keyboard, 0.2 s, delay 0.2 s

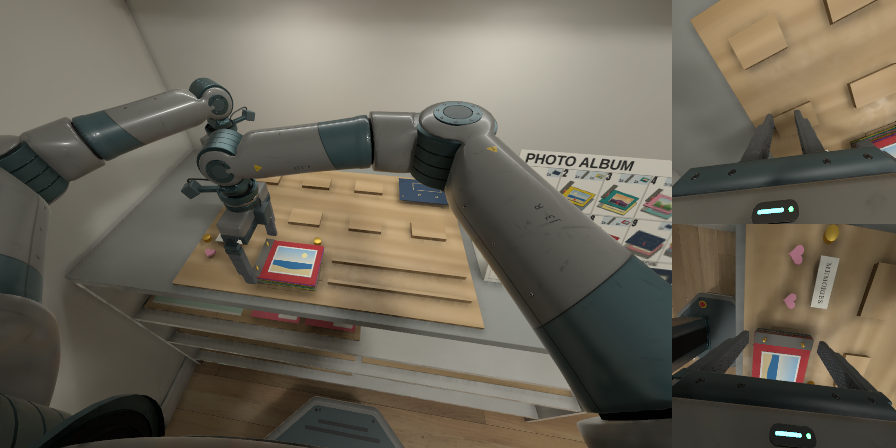R -174 477 347, 0 100 0, 16 0 99, 128. L -266 467 557, 0 100 0, 90 0 -43, 39. Base. Head 9 47. Camera 529, 0 73 68, 100 0 0

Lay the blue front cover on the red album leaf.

R> d38 r5 w26
